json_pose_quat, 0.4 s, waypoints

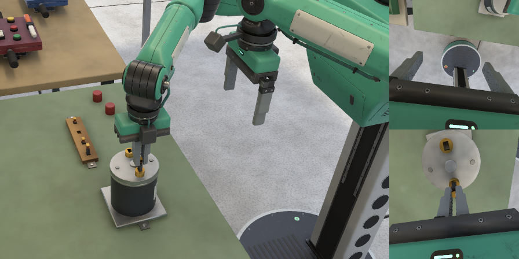R 712 69 179, 1 -1 -100, -100 -2 -1, 7. L 560 205 400, 0 0 -100, 0 -100 0, 110. Camera 1003 870 914, -37 -71 -60, -91 39 10
{"right": {"position": [0.712, 0.069, 0.179], "rotation": [0.000, -0.713, 0.701, -0.006], "gripper": 0.007}, "left": {"position": [0.560, 0.205, 0.400], "rotation": [0.001, 1.000, 0.000, -0.001], "gripper": 0.110}}

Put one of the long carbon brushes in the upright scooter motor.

{"right": {"position": [0.712, 0.069, 0.169], "rotation": [-0.001, -0.716, 0.698, -0.008], "gripper": 0.000}, "left": {"position": [0.560, 0.204, 0.400], "rotation": [0.001, 1.000, -0.001, -0.001]}}
